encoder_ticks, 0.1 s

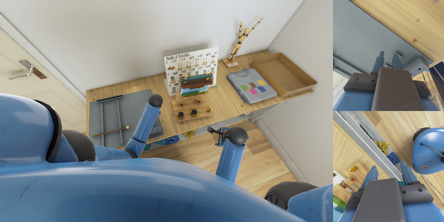R joints 6 -17 135 0 -103 85, 360 -245 854, 25 -2 -97, -97 2 -25, 66. L joints -12 1 109 -14 -107 -34, 447 194 810, 9 23 -97, -64 -73 -23, 26. Torso joints 650. Base. Camera 94 14 1558, 47 10 -88, 21 -98 0
2116,1850,3582,2049,876,3018,66,1915,2059,3290,1884,829,1663,26,650,0,0,2048

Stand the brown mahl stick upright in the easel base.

2116,1850,3581,2049,876,3018,66,1967,2034,3302,1822,829,1548,26,650,0,0,2048
